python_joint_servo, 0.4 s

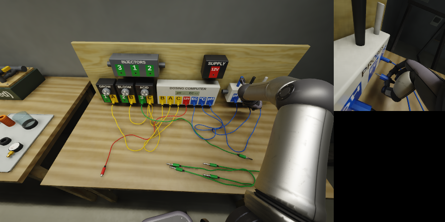R joints 127 38 -8 72 100 40 -34, 531 -549 85, 45 -13 -89, -39 -92 -6, 2, tips 12 27 91, 16 46 92, 5 38 52, -8 37 46. Torso joints 712. Base. Head -12 48. Camera 128 -19 603, 66 -14 -74, -21 -98 0
arm.servo_j([2.216, 0.655, -0.133, 1.260, 1.749, 0.706, -0.601])
arm.gripper.move(0.002)
arm.move_thumb(0.012, 0.027, 0.091)
arm.move_index(0.016, 0.046, 0.092)
arm.move_middle(0.005, 0.038, 0.052)
arm.move_ring(-0.008, 0.037, 0.046)
torso.move(0.712)
base.move(0.000, 0.000, 0.000)
head.move(-0.209, 0.836)

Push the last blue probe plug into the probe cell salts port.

arm.servo_j([2.172, 0.685, -0.058, 1.162, 1.829, 0.775, -0.772])
arm.gripper.move(0.000)
arm.move_thumb(0.015, 0.039, 0.085)
arm.move_index(0.019, 0.034, 0.084)
